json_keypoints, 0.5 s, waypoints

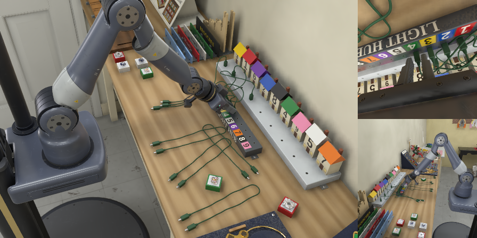R 626 -7 909, 70 -1 -72, 2 100 0, 19. Base. Camera 117 -913 1848, 24 68 -70, 94 -33 0
{"arm": {"points": [542.3, -5.3, 995.0, 625.4, -26.1, 908.7, 626.1, 12.7, 908.8]}, "base": [0.0, 0.0, 0.000]}

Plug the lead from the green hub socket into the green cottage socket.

{"arm": {"points": [532.3, 6.0, 1107.7, 582.5, -13.7, 998.4, 584.9, 28.0, 1000.0]}, "base": [-0.1, 0.0, 0.000]}
